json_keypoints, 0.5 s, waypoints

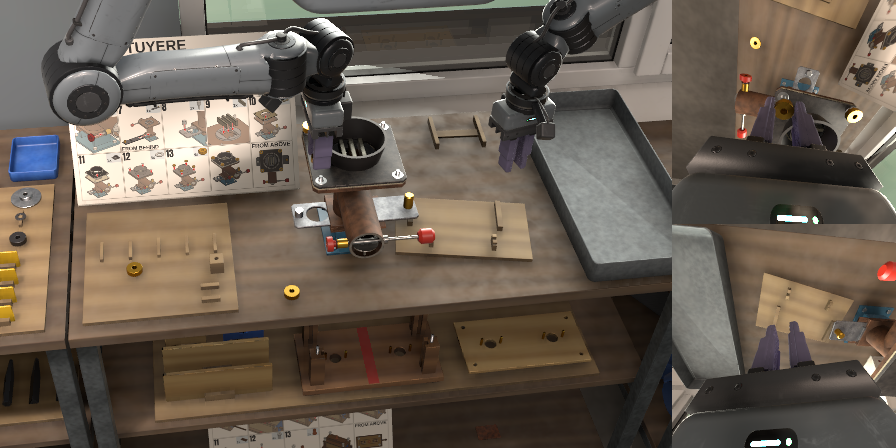R 98 -272 998, 0 0 -100, -24 97 0, 18. L 103 65 1042, 1 1 -100, 100 5 1, 27. Base. Camera -1114 289 2075, 71 -15 -69, -17 -98 4
{"right": {"points": [98.3, -271.7, 1118.2, 102.9, -290.1, 998.2, 93.7, -253.6, 998.1]}, "left": {"points": [102.0, 63.7, 1161.9, 126.8, 66.0, 1042.2, 80.0, 63.7, 1041.6]}, "base": [0.0, 0.0, 0.000]}

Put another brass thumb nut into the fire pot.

{"right": {"points": [98.5, -271.2, 1118.1, 103.0, -289.5, 998.1, 93.8, -252.9, 998.1]}, "left": {"points": [100.5, 55.0, 1151.7, 111.6, 55.7, 1031.8, 91.5, 54.2, 1031.6]}, "base": [-0.1, 0.0, 0.000]}
